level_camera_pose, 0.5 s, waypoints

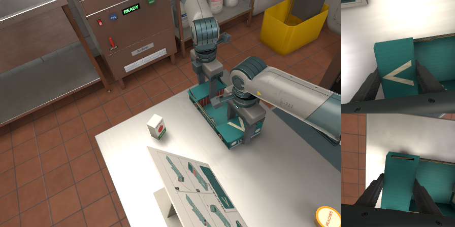R 47 660 579, 1 100 -2, 45 -2 -89, 64. L 133 671 405, 0 100 0, -45 0 89, 71. Camera 692, -11 80 59, 99 14 0
R512665395501600498545498411064 L533668351500600500455500589071

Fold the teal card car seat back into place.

R512669394500600500545500411059 L533668352500600500455500589066
